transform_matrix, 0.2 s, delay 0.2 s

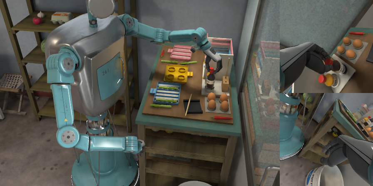R 351 -117 683, 0 0 -100, -10 100 0, 19, tips 15 30 124, 24 64 125, 6 64 126. L 526 443 949, 0 1 -100, -100 -5 0, 18, tips 15 -30 124, 23 -63 126, 6 -62 125. Base. Camera 891 -976 1836, -42 69 -59, 87 50 -3
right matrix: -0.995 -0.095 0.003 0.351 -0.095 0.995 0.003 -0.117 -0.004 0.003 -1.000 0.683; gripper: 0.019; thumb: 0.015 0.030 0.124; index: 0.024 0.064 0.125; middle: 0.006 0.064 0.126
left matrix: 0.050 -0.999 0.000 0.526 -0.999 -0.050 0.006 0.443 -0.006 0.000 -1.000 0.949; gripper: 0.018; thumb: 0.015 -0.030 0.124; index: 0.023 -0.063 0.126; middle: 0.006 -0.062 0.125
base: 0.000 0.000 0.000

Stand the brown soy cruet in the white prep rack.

right matrix: -0.995 -0.096 0.003 0.350 -0.096 0.995 0.003 -0.117 -0.004 0.003 -1.000 0.683
left matrix: 0.050 -0.999 0.006 0.524 -0.999 -0.050 0.000 0.441 0.000 -0.006 -1.000 0.945; gripper: 0.004; thumb: 0.017 -0.048 0.119; index: 0.022 -0.053 0.122; middle: 0.006 -0.053 0.121
